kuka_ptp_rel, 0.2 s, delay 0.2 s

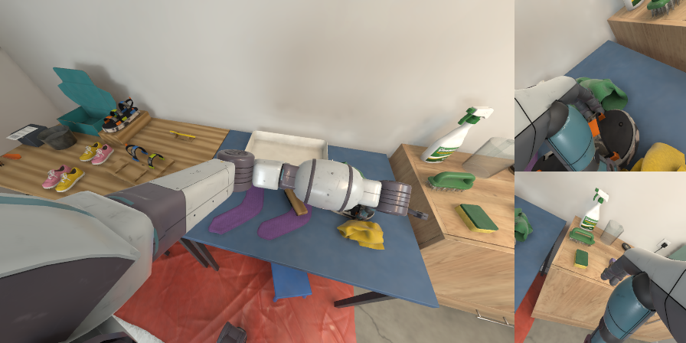R joints 24 143 -43 122 17 9 109, 491 -591 329, 0 0 -100, 100 0 0, 119, tips 21 -14 152, 30 130 154, 6 130 155. L joints 81 11 -82 93 21 -91 85, 704 -161 42, 2 2 -100, -99 -13 -2, 79, tips 21 -7 153, 34 -107 154, 9 -107 154. Torso joints 479. Base. Head 29 49. Camera 186 37 658, 58 32 -75, 48 -88 0

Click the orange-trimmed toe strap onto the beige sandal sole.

R: PTP_REL {A1 -0.21, A2 -0.08, A3 0.11, A4 -0.13, A5 0.01, A6 0.00, A7 0.03}
L: PTP_REL {A1 -0.01, A2 -0.12, A3 0.03, A4 -0.25, A5 0.04, A6 0.09, A7 -0.09}
L: GRIP(64.1)
L: SET_thumb({thumb_x -0.1, thumb_y -3.1, thumb_z -0.8})
L: SET_index({index_x 0.7, index_y 1.3, index_z 0.1})
L: SET_middle({middle_x 0.2, middle_y 2.0, middle_z -0.2})
